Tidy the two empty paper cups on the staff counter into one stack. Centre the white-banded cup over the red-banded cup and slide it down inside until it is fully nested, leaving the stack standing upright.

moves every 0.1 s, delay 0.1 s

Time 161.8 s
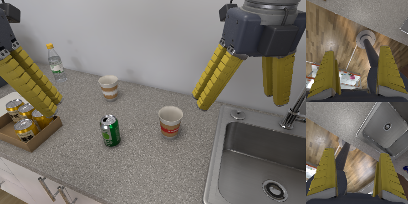C537 R537553317500600500600500508110e621513310 L441550309500600500600500509110e362522293

hold
L500502510502500500500
L501505527505500500500
L501508541506500501500
L501510550507500501500
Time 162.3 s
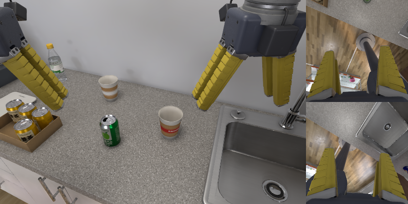C537 R537553317500600500600500508110e621513310 L441552317500600504600500508110e362522294

L501511554508500501500e509505511
L501511555508500501500e511507513
L502511556508500501500e512507513
L502511555508500500500e513507514
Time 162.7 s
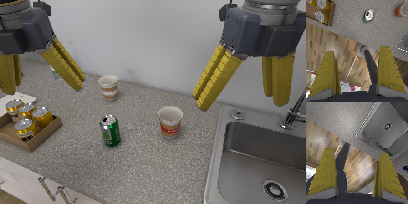C537 R537553317500600500600500508110e621513310 L442557340499599514600500509110e366523298

L501511555508500500500e513508514
L501511555508500501500e515509515
L501511555508500501500e516510515
L502511555509500501500e517509515
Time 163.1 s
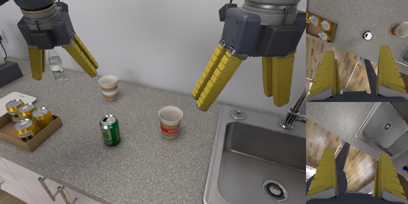C537 R537553317500600500600500508110e621513310 L443561364498597524600500509110e373527304

L502511556509500501500e518503513
L502511556508500501500
L501510555508500501500
L501512555509500500500e522505514
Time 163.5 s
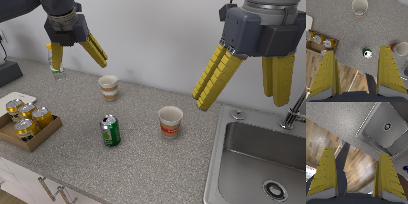C537 R537553317500600500600500508110e621513310 L444566388497594533600500509110e382529311

L502513555509500500500
L502513554509500501500
L502517553508500501500
L502520552508500501500e531514515
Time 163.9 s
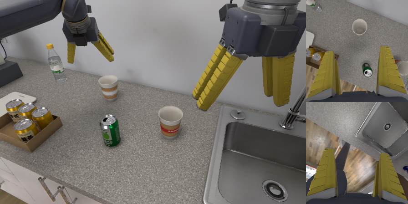C537 R537553317500600500600500508110e621513310 L444572412496590543600500509110e394532318

L502524551509500501500e532517514
L501527548509500501500
L501535543509500501500
L502540538509500501500
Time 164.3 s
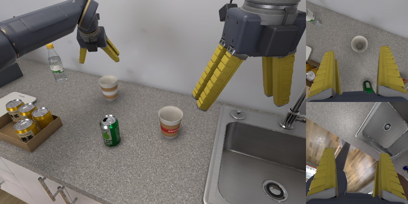C537 R537553317500600500600500508110e621513310 L445583434495585552600500509110e409540324

L502542529
L501540519504500500500
L501533511
L500525505
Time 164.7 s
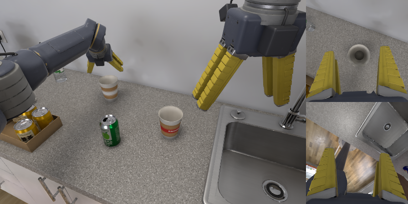C537 R537553317500600500600500508110e621513310 L446601445495581558600500509110e423552328

L501517502
L500509501
L500505501
hold
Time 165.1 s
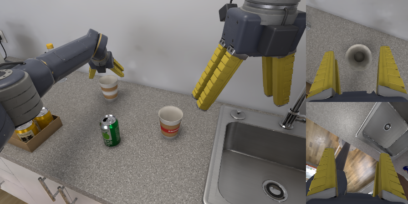C537 R537553317500600500600500508110e621513310 L446607446495581559600500509110e425557328

hold
L500501499
L502508498
L503516498
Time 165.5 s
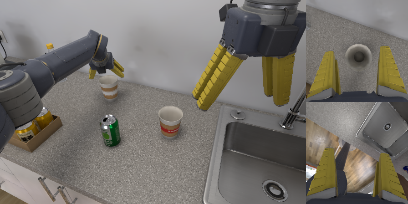C537 R537553317500600500600500508110e621513310 L446608445495581559600500509110e425557328

L502517499
L500514500500500500463
L500509500
L501504500
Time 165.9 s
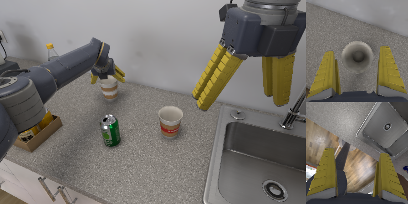C537 R537553317500600500600500508110e621513310 L446615445495581559600500509110e425561328

L500501500
hold
hold
hold
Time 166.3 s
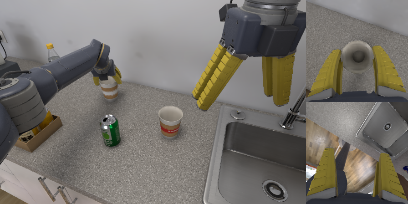C537 R537553317500600500600500508110e621513310 L446615445495581559600500509081e426561327

hold
hold
hold
hold
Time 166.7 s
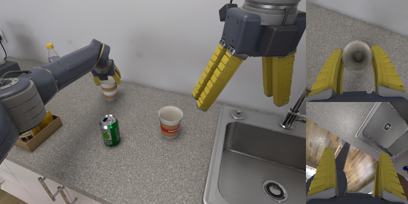C537 R537553317500600500600500508110e621513310 L447615445495581559600500509075e426561328

L500488500
L500475500
L500460500
L501452499
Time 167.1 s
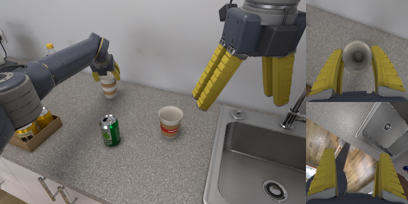C537 R537553317500600500600500508110e621513310 L447608445495581559600500509074e425558328

L503447497499502500500
L507448493499503500500e493473498
L516455486500505500500
L526464478500507500500
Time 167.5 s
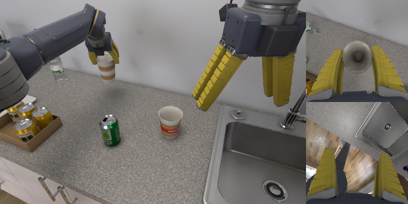C537 R537553317500600500600500508110e621513310 L449585443497581559600500506074e422546327

L533477470500508500500
L538489466499509500500
L540497465499509500500
L541500464499508499500
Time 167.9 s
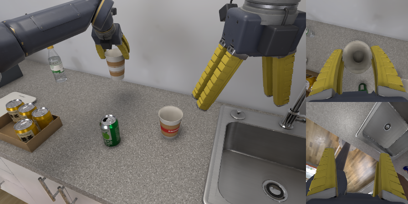C537 R537553317500600500600500508110e621513310 L464576429504581559600501493074e412539325

L542502463499508499500
L541501464499509500500e498501499
L542501464499509500500
L542502464499508499500
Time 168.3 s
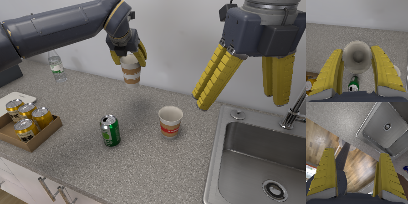C537 R537553317500600500600500508110e621513310 L481576413511581558598500481074e409537324

L542501464500508499500
L542501464499509500500
L541501464499509500500
L539503465499508500500e513501503
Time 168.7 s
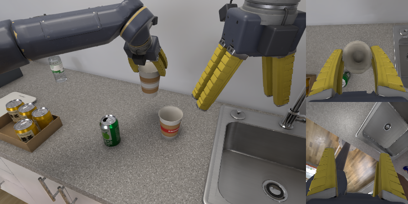C537 R537553317500600500600500508110e621513310 L499576397518581556595500469074e411536325

L535506469499508500500
L530509474499508500500
L521511482500505499500
L512511490500502499500
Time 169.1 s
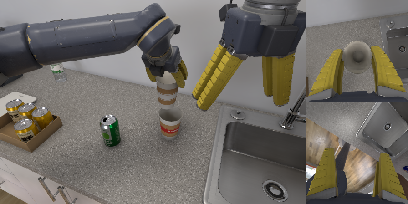C537 R537553317500600500600500508110e621513310 L514579384524581554591500458074e417537326

L505509496
L502506498
hold
L500501500
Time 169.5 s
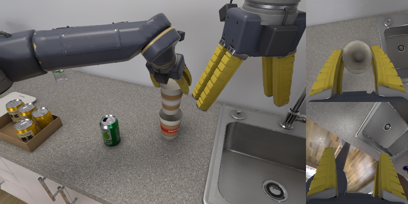C537 R537553317500600500600500508110e621513310 L516582382525581553591500458074e418539326

hold
hold
L500511500
L500523500
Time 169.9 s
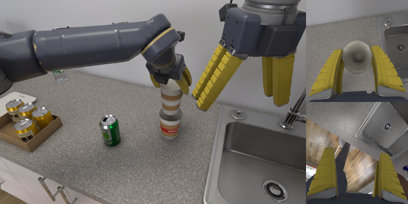C537 R537553317500600500600500508110e621513310 L516583382525581553591500458074e418539326

L500531500e499523501
L500534500e499524501
L500536500e500514501
L500534500e501510500
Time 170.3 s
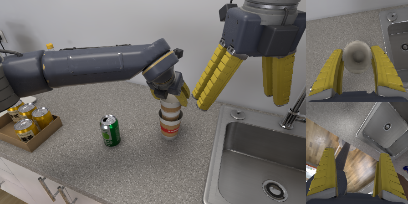C537 R537553317500600500600500508110e621513310 L516597382525581553591500458074e418548327

L500525500
L499518499
L500512499
L500508500
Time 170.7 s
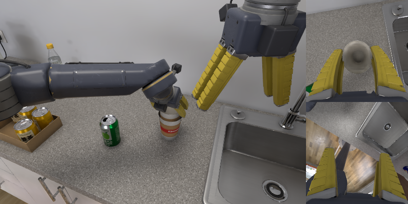C537 R537553317500600500600500508110e621513310 L516608382525581553591500458074e418552327

L500505500
L500504500
L500503500
hold
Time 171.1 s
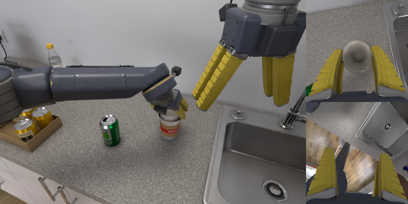C537 R537553317500600500600500508110e621513310 L516609382525581553591500458074e418554327

hold
L500500500
hold
hold
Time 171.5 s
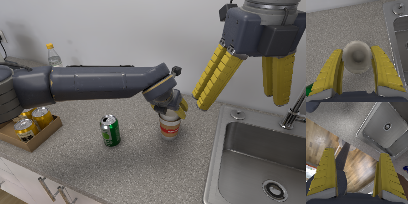C537 R537553317500600500600500508110e621513310 L516609382525581553591500458074e418554327

hold
L500500500500500500520
hold
hold
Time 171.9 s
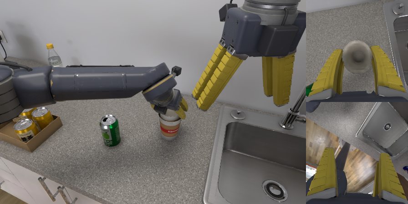C537 R537553317500600500600500508110e621513310 L516609382525581553591500458074e418554327

hold
hold
hold
L500497500500500500515
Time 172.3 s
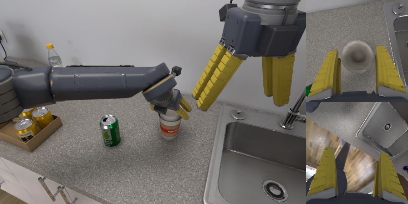C537 R537553317500600500600500508110e621513310 L516609382525581553591500458095e418554327

L500489500
L500478500
L500468500
L500462500
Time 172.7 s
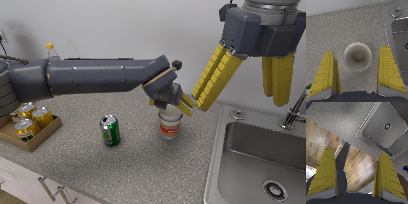C537 R537553317500600500600500508110e621513310 L516603382525581553591500458110e418550327

L500460500
L500462500e501477498
L500464501e501480498
L500472501
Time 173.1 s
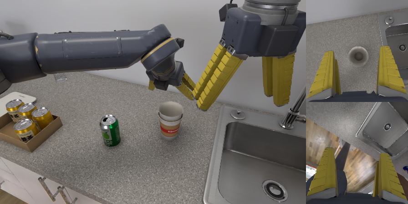C537 R537553317500600500600500508110e621513310 L516585382525581553591500458110e418539326

L500486500
L500497500
hold
hold
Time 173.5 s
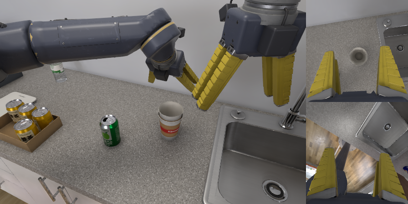C537 R537553317500600500600500508110e621513310 L516580382525581553591500458110e418534326

hold
hold
hold
hold
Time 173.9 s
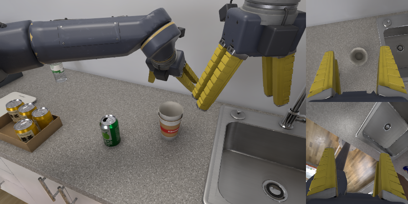C537 R537553317500600500600500508110e621513310 L516580382525581553591500458110e418534326

hold
hold
hold
hold
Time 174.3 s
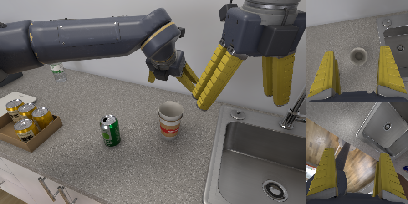C537 R537553317500600500600500508110e621513310 L516580382525581553591500458110e418534326

hold
hold
hold
hold
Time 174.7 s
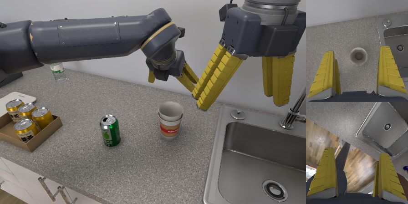C537 R537553317500600500600500508110e621513310 L516580382525581553591500458110e418534326

done
